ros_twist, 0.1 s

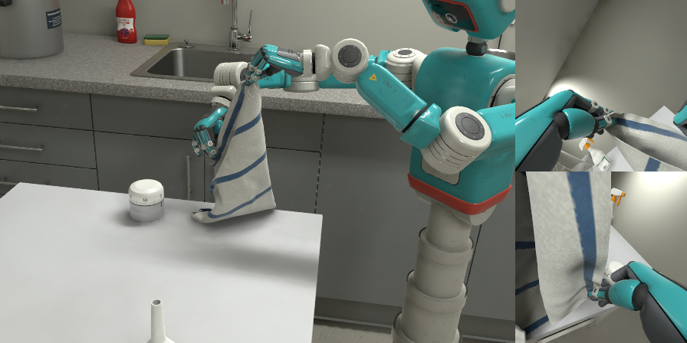R 475 -212 1024, 7 49 -87, 100 -4 5, 0, tips 10 28 83, 11 36 84, 4 27 83, -8 28 80, -18 48 72. L 459 -137 1187, 51 -51 -69, -54 44 -72, 0, tips 13 -27 83, 16 -34 83, 3 -27 83, -8 -29 81, -18 -30 72. Camera 996 592 1452, -55 -71 -43, -80 60 4

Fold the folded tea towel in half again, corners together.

right_twist: {linear: {x: 0.027, y: -0.017, z: 0.116}, angular: {x: -0.37, y: -0.34, z: -0.03}}
right_gripper: {position: 0.000}
right_thumb: {thumb_x: 0.000, thumb_y: 0.000, thumb_z: 0.000}
right_index: {index_x: 0.000, index_y: 0.000, index_z: 0.000}
right_middle: {middle_x: 0.000, middle_y: 0.000, middle_z: 0.000}
right_ring: {ring_x: 0.000, ring_y: 0.000, ring_z: 0.000}
right_little: {little_x: -0.001, little_y: -0.012, little_z: 0.000}
left_twist: {linear: {x: -0.078, y: 0.039, z: 0.044}, angular: {x: -0.11, y: 0.07, z: 0.00}}
left_gripper: {position: 0.000}
left_thumb: {thumb_x: 0.000, thumb_y: 0.000, thumb_z: 0.000}
left_index: {index_x: 0.000, index_y: 0.000, index_z: 0.000}
left_middle: {middle_x: 0.000, middle_y: 0.000, middle_z: 0.000}
left_ring: {ring_x: 0.000, ring_y: 0.000, ring_z: 0.000}
left_little: {little_x: 0.000, little_y: 0.000, little_z: 0.000}
